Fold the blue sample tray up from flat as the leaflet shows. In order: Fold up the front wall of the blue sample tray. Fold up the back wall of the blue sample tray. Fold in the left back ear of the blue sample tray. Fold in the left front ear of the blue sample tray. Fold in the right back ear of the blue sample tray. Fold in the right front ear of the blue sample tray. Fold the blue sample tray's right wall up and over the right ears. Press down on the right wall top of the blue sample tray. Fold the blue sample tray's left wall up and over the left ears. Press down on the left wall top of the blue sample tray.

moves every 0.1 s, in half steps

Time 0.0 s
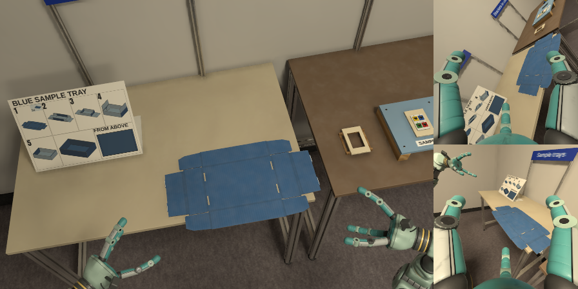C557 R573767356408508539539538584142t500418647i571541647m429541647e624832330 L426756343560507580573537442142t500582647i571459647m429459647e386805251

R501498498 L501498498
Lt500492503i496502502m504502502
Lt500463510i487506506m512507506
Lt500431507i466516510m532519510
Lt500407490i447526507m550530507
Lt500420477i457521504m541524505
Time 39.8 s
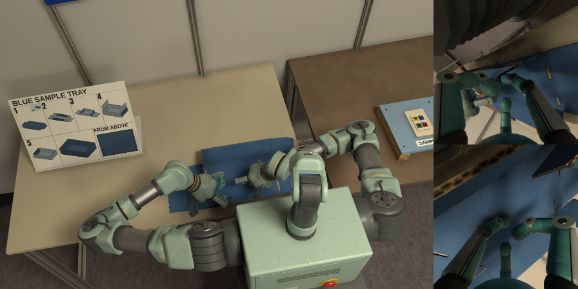C557 R504833422456587523443453567009t500500646i516509608m483509608e596782431 L481822405557582507419557490010t500499646i516491608m483491608e395776355

R498496505 L389478545t500501501
R492480514 L381486518
R484462526 L392496488
R489434530501492498500 L421482485
R502402525504480502500t500495502 L459446504
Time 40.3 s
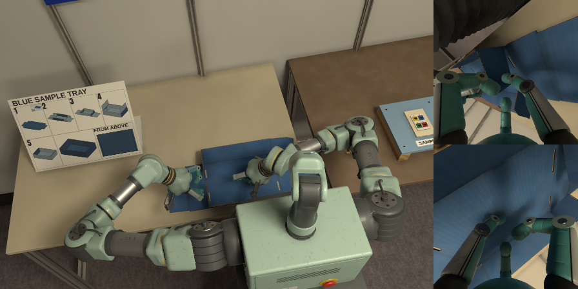C557 R502829425457587523442454567016t500489652i516509608m483509608e594778433 L461820409557582507419558490010t500500647i516491608m483491608e390766345

R533390523507468503500t500508496e553418519 L507428529501500503500
R571402533509462504500t500511495e600432502 L556434551500500504500
R601434549509460504500e635458481 L596460560
R620464561509458504500 L619482563500500504500
R628484567509458504500t500502499 L627502560500500504500
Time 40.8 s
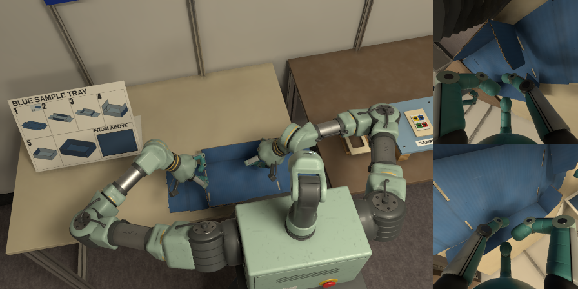C557 R514813432451586516429450550010t500499647i516509608m483509608e612766433 L469811417556583507418556490010t500500647i516491608m483491608e393768358

R632496568509458504500 L627520553
R633500571509458504500 L619544543500500504500
R631504575509458504500 L605570529
R616504588511458505500 L591594516
R591502605511456505500 L582610507499498502500
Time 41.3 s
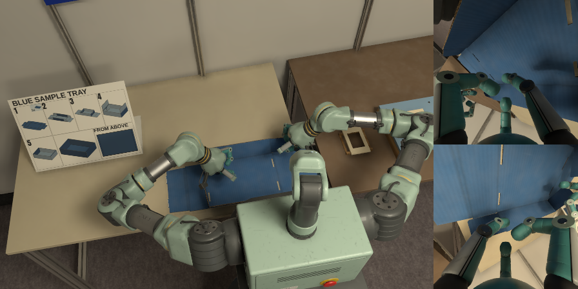C557 R539814446446584507420446527009t500500647i516509608m483509608e637763421 L491820425554584506416554490010t500500647i516491608m483491608e406780377

R556506621511456505500 L564602504
R522516630512456503500 L541578501501500503500
R491540605511458505500 L520548500
R469574556512458503500 L505522498502500501500
R471574492510464502500 L502510496
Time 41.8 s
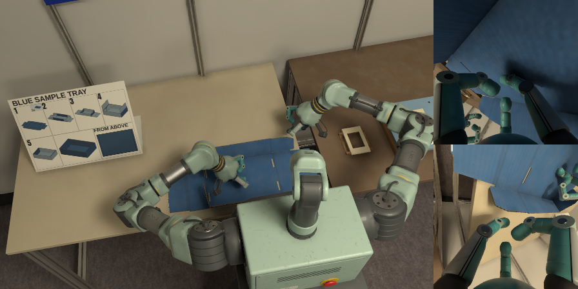C557 R544819467443582496418443500009t500500647i516509608m483509608e632767424 L499834426553585507416553490012t500496644i516491608m483491608e413789379

R493542436 Lt500505503
R502502400 Lt500507504
R489474380502496501500 Lt500508505
R455468382 Lt500509505
R418472399 Lt500510506
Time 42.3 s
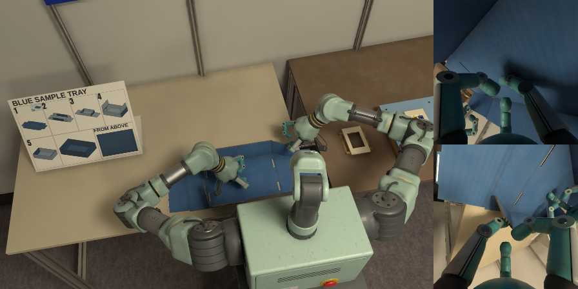C557 R541822451443582493419443490010t500499647i516509608m483509608e635770421 L499834426553585507416553490013t500495644i516491608m483491608e413790378

R391482435 Lt500511506
R375494471 Lt500512507
R380504509t500501499 Lt500513507
R395514539 Lt500514507
R423516547t500501499
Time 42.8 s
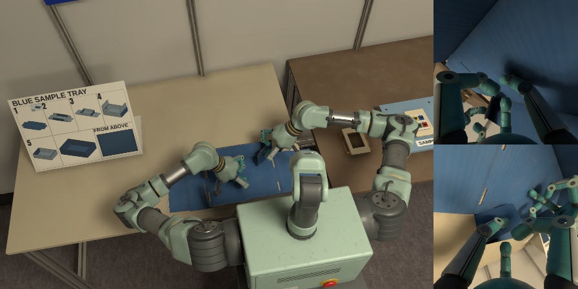C557 R520821446443582492419443490009t500500647i516509608m483509608e620772429 L499834426553584507416554490013t500495644i516491608m483491608e413790379

R454512536 Lt500515507
Rt500501500 Lt500516508
Lt500517508
Lt500518508
Lt500519508
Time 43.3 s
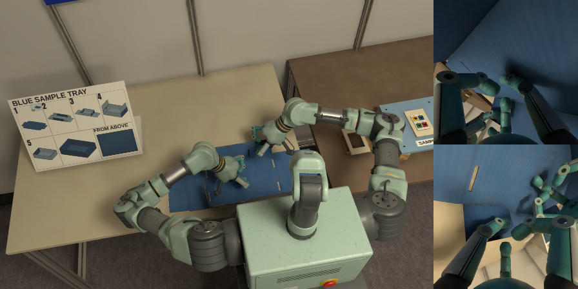C557 R514823451443582493419443490010t500501646i516509608m483509608e613773431 L500834426553584507416554490012t500497645i516491608m483491608e413790379

Lt500519508
Rt500499500 Lt500519508
Lt500520509
hold
R498498499 Lt500521509
hold
Lt500521509
Rt500500501 Lt500522509
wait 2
R533488471t500499500 Lt500523509
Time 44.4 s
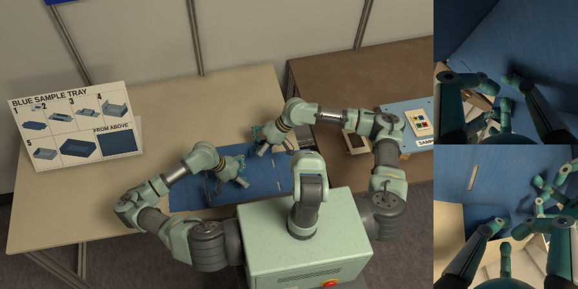C557 R514823451443582493419443490009t500500647i516509608m483509608e613773431 L500833426554584507417554490011t500498646i516491608m483491608e413790379

R567478446
R605476445
R623482464 Lt500524510
R618494495
R602500512500498500500t500501500 Lt500524509
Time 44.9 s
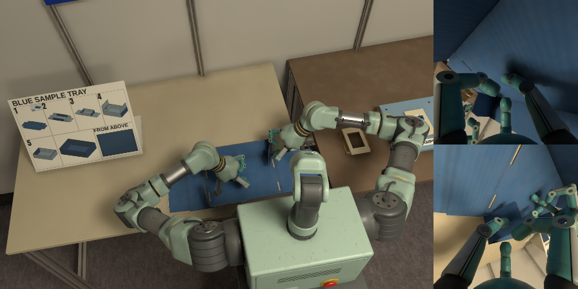C557 R531820444443582493419442490010t500499647i516509608m483509608e630770424 L500833426554584507417554490010t500499647i516491608m483491608e413790379

R581494485500488500500
R564484443500480500500
R556476402500470500500 Lt500524509
R553472384500466500500
R550472376498464499500
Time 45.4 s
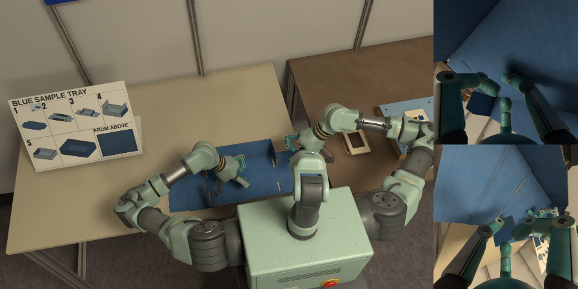C557 R544818434444582486421442480009t500500647i516509608m483509608e642768416 L500833426554584507417554490010t500499646i516491608m483491608e413790379

R549474373498464499500
R543480368499464497500
R536488367500464500500 Lt500525509
R526506370500464500500
R515526380498464499500
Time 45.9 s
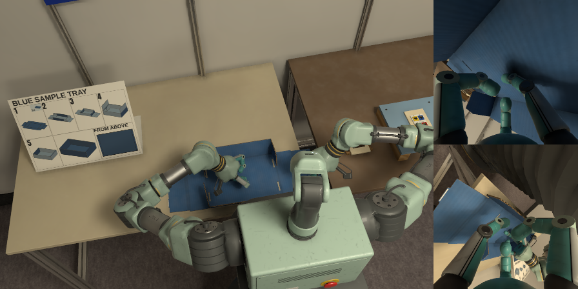C557 R553815409449582474428443462009t500500647i516509608m483509608e651765409 L500833426554584507417554490010t500500646i516491608m483491608e413790379

R491558420498464499500
R469576471498468499500
R468558534
R474520580500494500500
R463484604501514498500
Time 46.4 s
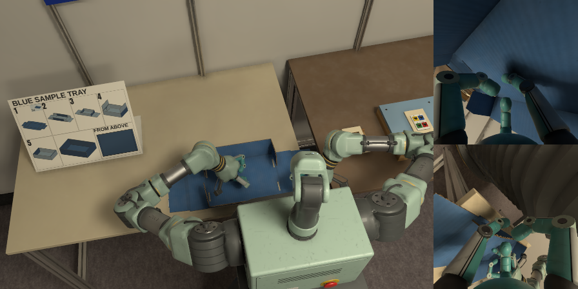C557 R550825402454582464435442450009t500501647i516509608m483509608e645772412 L500833426554584507417554490010t500500646i516491608m483491608e413790379

R441466605502530501500
R410466581500540500500t500499500
R386474551500544500500
R377488507500548500500
R378500469502550501500
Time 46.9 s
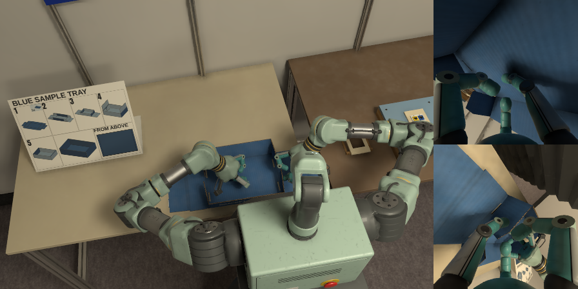C557 R534820419448582476425443466010t500499647i516509608m483509608e633771421 L500833426554584507417554490010t500500646i516491608m483491608e413789379

R399512436502552501500t500501499 Lt500524509
R422516418502550501500
R453512433499538502500t500501499
R475506458499524502500
Rt500501500
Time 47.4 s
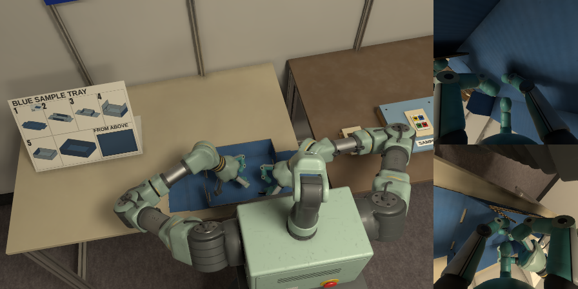C557 R520823408444582492419443488009t500500646i516509608m483509608e621779425 L500833426554584507417554490010t500500646i516491608m483491608e413790379

hold
hold
hold
R522488534 L493520497
R549478567 L493524497
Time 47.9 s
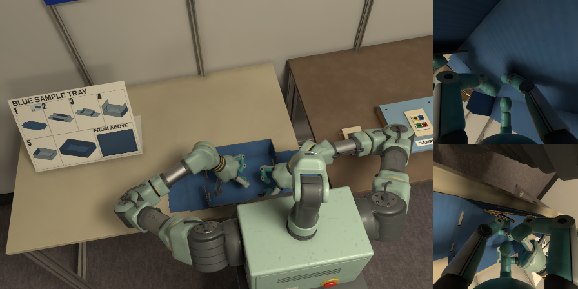C557 R520823408443582492419443490010t500501646i516509608m483509608e621779425 L500833426554584507417554490010t500500646i516491608m483491608e413790379

R585476581t500499501
R606480566 L495524496
R612492534
R604500511500502500500 L497520497t500528510
R596506509500514496500
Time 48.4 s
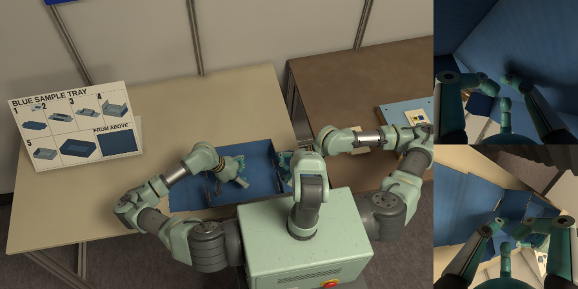C557 R538820419443582493419443490009t500500647i516509608m483509608e641771416 L500834426554584507417554490012t500497645i516491608m483491608e413790378

R588510523500528489500 Lt500529511
R585512540500540485500 Lt500529511
R583512549499544482500 Lt500530511
R584512552498546480500
R583512554498548480500 Lt500531511
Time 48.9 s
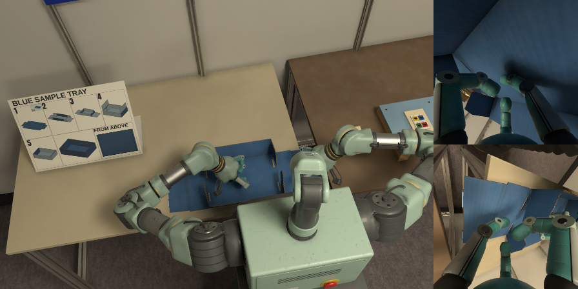C557 R555823426450587505414450509009t500500647i516509608m483509608e652766407 L500834426554584507417554490011t500497644i516491608m483491608e413790378

R584516552500548480500
R581522549500548480500
R571538533500548480500 Lt500531512
R557554519499546482500
R537548505499534487500 Lt500530511
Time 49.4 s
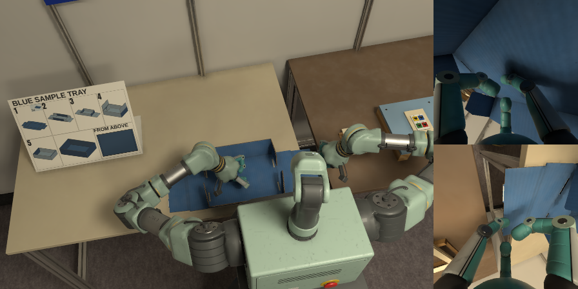C557 R570828434465592517415461537009t500500647i516509608m483509608e656764403 L500834426554584507417554490011t500498644i516491608m483491608e413790379

Lt500531512
hold
hold
Lt500532512
hold
R496500498 Lt500533511
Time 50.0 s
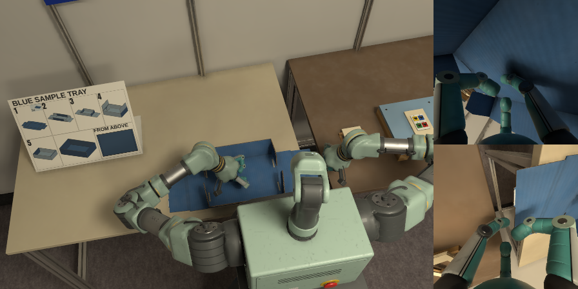C557 R573832434470593520418464544009t500500647i516509608m483509608e656766402 L500833426554584507417554490011t500498645i516491608m483491608e413790379

R487506494
R477512492
R469514491 Lt500533511
R466510492
R472504494502500501500
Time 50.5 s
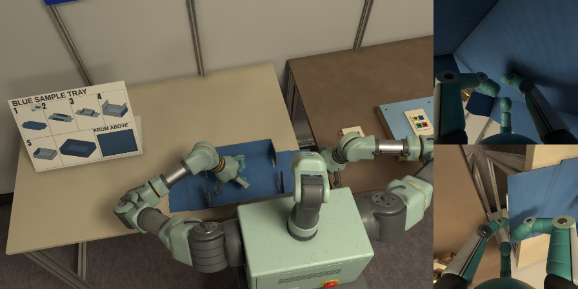C557 R569835433470593520418464544010t500499647i516509608m483509608e654768404 L500833426554584507417554490011t500498645i516491608m483491608e413790379

R476500496503500503500
R483494495504500511500t500502499
R487488494508498517500t500504498
R492482494510498522500t500506497 Lt500533511
R496478494512498523500t500508496
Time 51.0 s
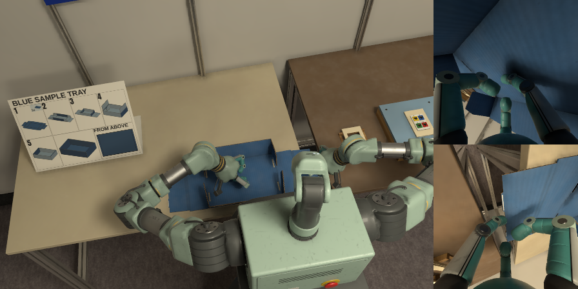C557 R568833433464590524420456542013t500494650i516509608m483509608e655769402 L500833426554584507417554490010t500499645i516491608m483491608e413790379

Rt500509495
Rt500510495
R491492496501498507500t500510495
Rt500509495
hold
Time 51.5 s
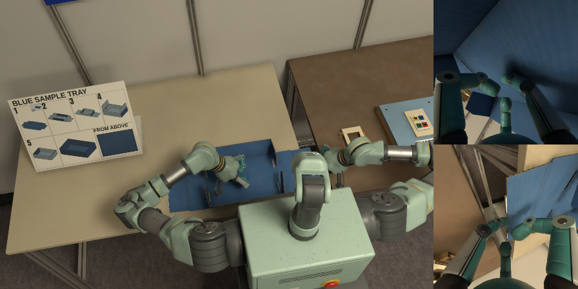C557 R569832433458587527423451540010t500499647i516509608m483509608e658768398 L500833426554584507417554490010t500499645i516491608m483491608e413790378

Rt500508495
hold
R486488496498500499500t500507496
R486472498497500497500
R479452497493500490500 Lt500533512
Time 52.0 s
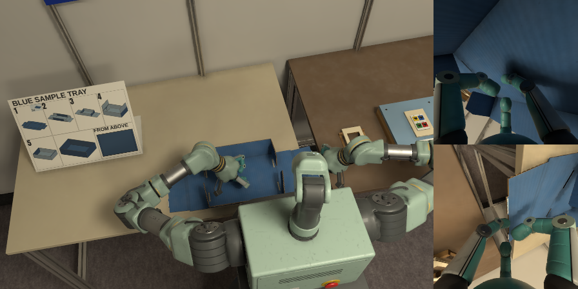C557 R568830433459587526423452541010t500501645i516509608m483509608e658768398 L500833426554584507417554490010t500499645i516491608m483491608e413790378

R473436497491500485500t500506497
R462422497489500480500t500505498
R450412495486500477500 Lt500534511
R440412493486500472500t500503499 Lt500535511
R432420492484500471500t500502500
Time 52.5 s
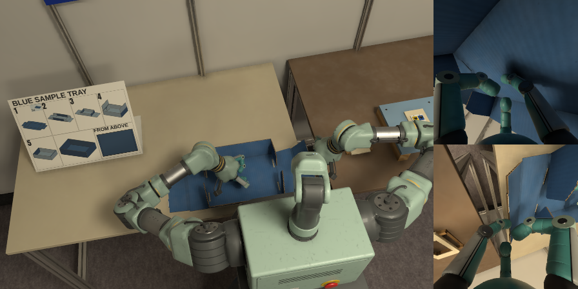C557 R561815432471594519417466544011t500503645i516509608m483509608e649761412 L500833426554584508417554490011t500498646i516491608m483491608e413790378

R427434492485500469500t500501500
R425450491486500472500
R426468489488500477500
R426484489492500483500t500500499 L495520496t500534511
R427494488496500494500 L497518497
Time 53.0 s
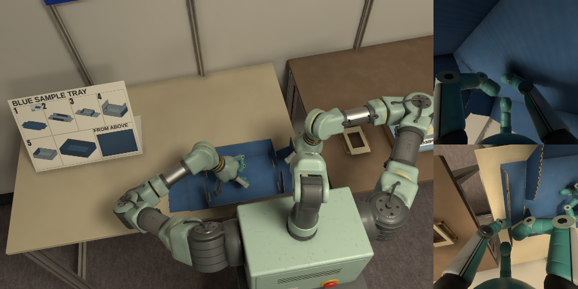C557 R548808431486598512413482547011t500503645i516509608m483509608e627749429 L500833426554584507417555490010t500498646i516491608m483491608e413790379

R425494487502500505500t500499500 L497516497
R423494486510500517500t500499501 L495514496
R419494484516498529500t500499501e467540512 L495514496t500533510
R418498484519498537500t500499501e474562504 L495512496
R419504484520498539500 L495512498
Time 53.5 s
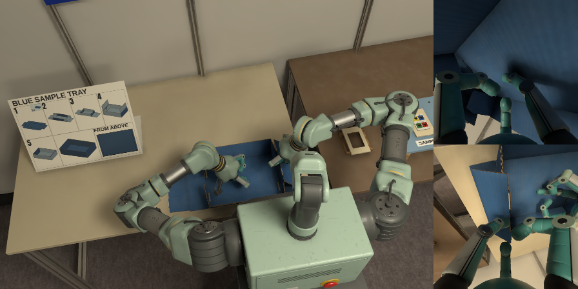C557 R533808429473594519416468544009t500500647i516509608m483509608e617752434 L500833426554584507417555490010t500501647i516491608m483491608e413789379

R426510485520498539500 L493512497t500530509
R437516485519498537500 L493512497
R455516489514500528500 Lt500527509
R473510492510500517500 Lt500526508
Rt500499500 Lt500525508
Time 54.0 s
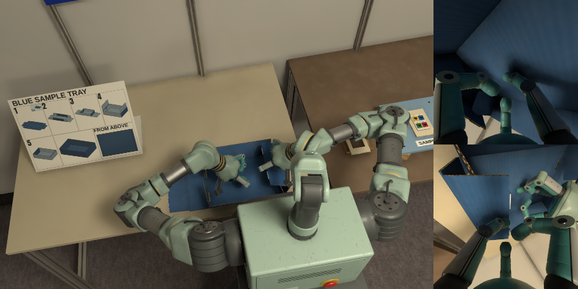C557 R523810427456585528424448540010t500501647i516509608m483509608e615765433 L500832426554584507417554490011t500503647i516491608m483491608e413789379

hold
R496500498 Lt500523508
hold
Rt500499500 Lt500522508
R492502499
R482504496 Lt500521508
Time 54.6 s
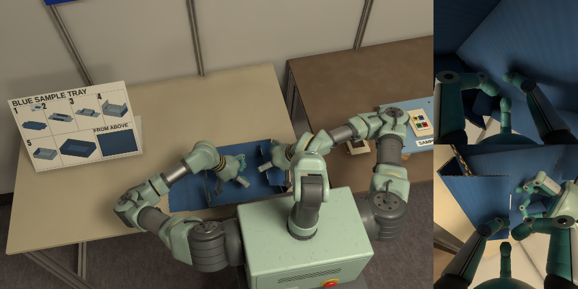C557 R523810427455585528425447539009t500501646i516509608m483509608e614766432 L500832426554584507417554490011t500502647i516491608m483491608e413789379

R478504495t500498501 L501498498
R482504496 L513474499t500520508e512492523
R488502497 L501446492t500519508e497476516
R495500498 L469426482499500497500t500517506
Rt500498502 L433412468500500496500t500511503
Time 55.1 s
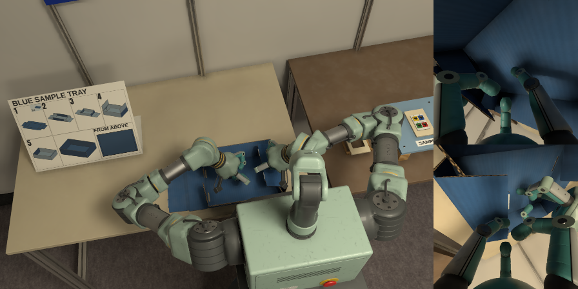C557 R520811427455585528425447539009t500500646i516509608m483509608e611767433 L499825425554584507417554489023t500521655i516491608m483491608e413787381

L408408460501500494500t500488496
L396414452501500492500t500480493
L391430446501500492500t500480492
L385450439501500492500t500489495
L384472430501500492500
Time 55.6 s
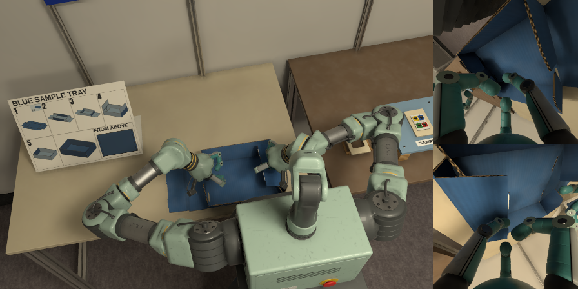C557 R520811427455585528425447539010t500501646i516509608m483509608e611767433 L479812416558581508419558490010t500501647i516491608m483491608e397773365

L404504440501500494500
L437540464
R497506497 L472554490
R490516498t500497502 L495546507
R486526498 L506528511
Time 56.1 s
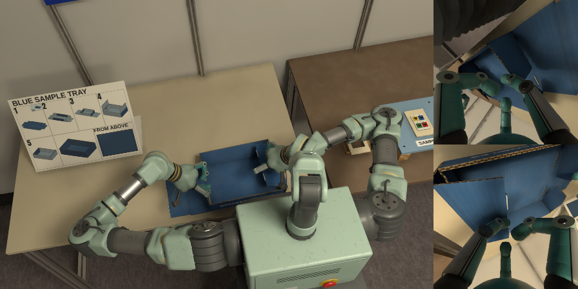C557 R519812427455585528425447539010t500501646i516509608m483509608e611768433 L469818412560580508421560490011t500498646i516491608m483491608e392770350

R486532498t500496502 L512512512
R488528497 L513488515500500500500t500503501
Rt500495502 L514458517
L505442544t500503501
Rt500494503 L489444576t500500501
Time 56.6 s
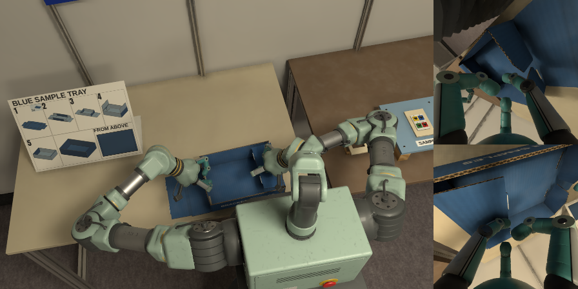C557 R517816426455585528425447539010t500502646i516509608m483509608e609772433 L470814416560580508421560490010t500501647i516491608m483491608e393770354

Rt500494503 L477464603t500499500
Rt500493503 L471486616
Rt500493504 L476516594
Rt500492504 L487548555
L499556517
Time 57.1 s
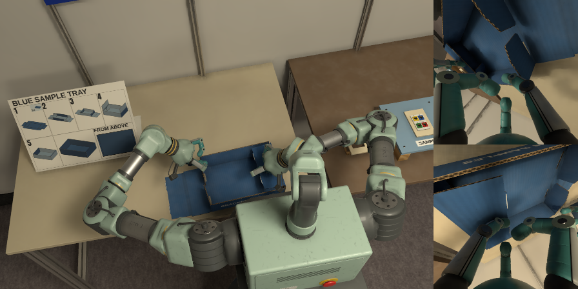C557 R517816427455585528425447539009t500500647i516509608m483509608e608772432 L466815434560580507421560490009t500500647i516491608m483491608e398772367

L510544493
L515520487
hold
Lt500505503
Rt500497502 L503502497500500500500t500506503
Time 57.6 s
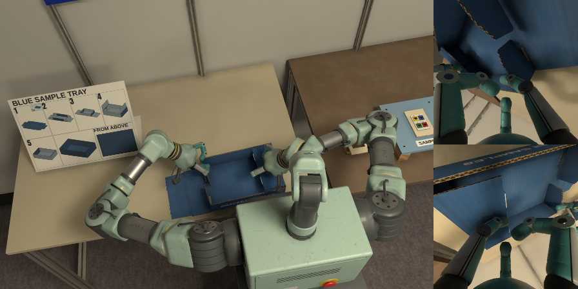C557 R517816426455585528425447539011t500497648i516509608m483509608e609772432 L467819432560580508421560490012t500496645i516491608m483491608e399775366

Rt500498501
Lt500507503
Rt500499500 Lt500508503
Rt500499500 Lt500508504
Rt500500501 L505494498t500508504
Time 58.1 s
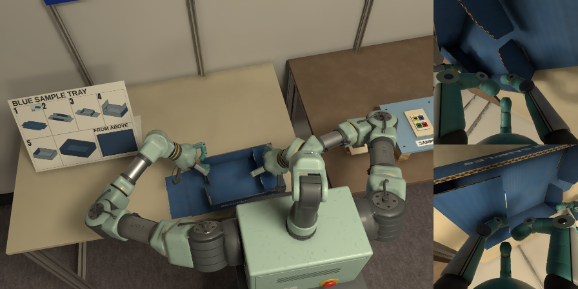C557 R517816426455585528425447539011t500498647i516509608m483509608e609772432 L467818432560580508421561490011t500498645i516491608m483491608e399775366

Rt500500501 L516472498t500508504
R503498499t500501500 L536452503500504500500t500508504
R503498499 L574446511499514497500
L608454517497524497500t500498499
L634472519496532494500t500495498
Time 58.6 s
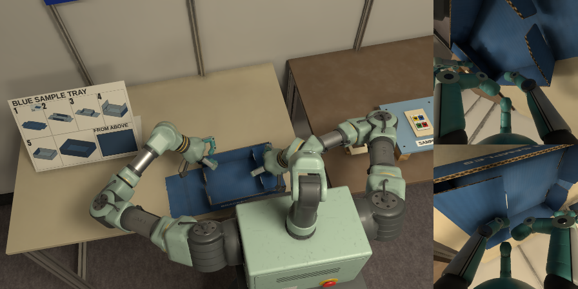C557 R517816426455585528425447539009t500500647i516509608m483509608e609772432 L478811434561579503421561495012t500505649i516491608m483491608e401774373

Rt500499500 L644486519496536494500
L649492519496538494500t500497499
L649500519498538495500
L646512520498538495500
Rt500498501 L634524519498536495500
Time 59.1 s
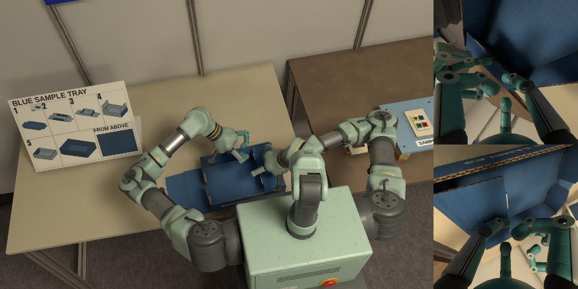C557 R517816427455585528425447539010t500501646i516509608m483509608e609772432 L506812437563576485425565513010t500500647i516491608m483491608e419778394

L595538513
R503496497499498502500 L554540506499514497500
R510490498500490504500 L522530501
R517482496502482505500 L505518498
R521476496503474508500t500501500
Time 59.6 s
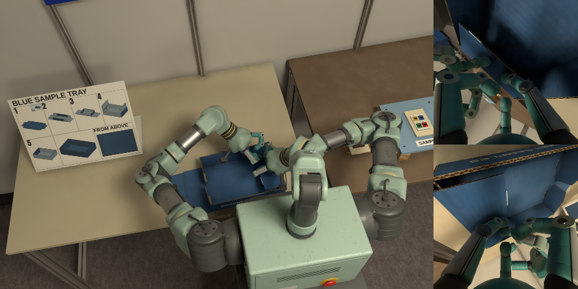C557 R518815426452584526424446535010t500499647i516509608m483509608e612772432 L515817439562575479427566519011t500498646i516491608m483491608e430782400

R535474500505470509500 L502506496500498500500
R562478512502462505500 L502506496500494500500
R592486529501456503500 L502506496500488500500t500503501
R614506550499450502500 L502508496500478500500e489522480
R611526560498448504500 L501508494502466501500t500504502
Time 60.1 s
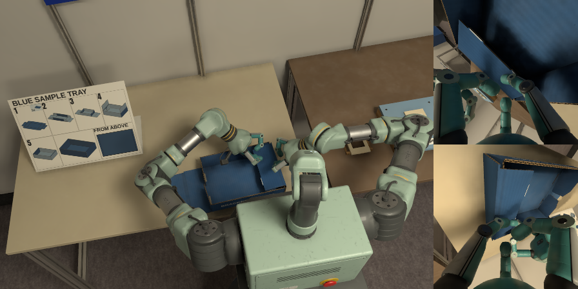C557 R532813430445583513418444514009t500500647i516509608m483509608e631768424 L515819439564575483426566514011t500498645i516491608m483491608e429784399

R577546558498448504500 L505512489502458501500
R534554548498448504500 L508516486504454500500t500504502
R486546531497452501500 L515524480504454500500t500505502
R460532515497458501500 L518528479504458500500t500505503
R463516504498472499500 L516522483503470499500
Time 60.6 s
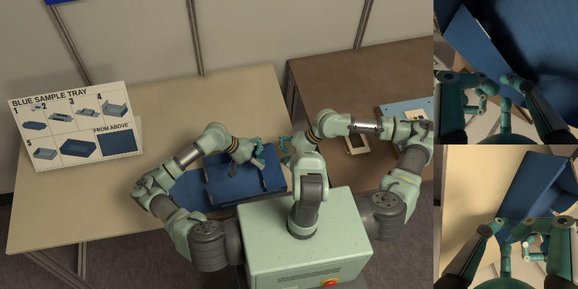C557 R536822437443582493419442489009t500500647i516509608m483509608e637769420 L517823437565576504425565494011t500498645i516491608m483491608e425789392

R477506499500484500500 Lt500506504
Lt500506504
L504502495
Lt500504502
hold
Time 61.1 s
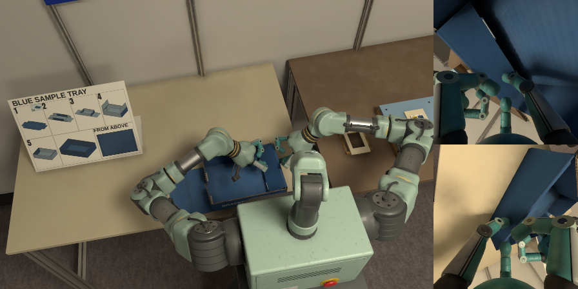C557 R535822438443582490420442486009t500500647i516509608m483509608e634770421 L518824436565575507425566491010t500501647i516491608m483491608e425792390

L502502496
R495500496500498500500 L510514491501492498500t500503501
R491500496500494500500 L526528485502484495500
R487502494500492500500t500500499 L541532487502482490500
R483504495 L551526494503486488500
R481504494 L552510501503492488500t500501501
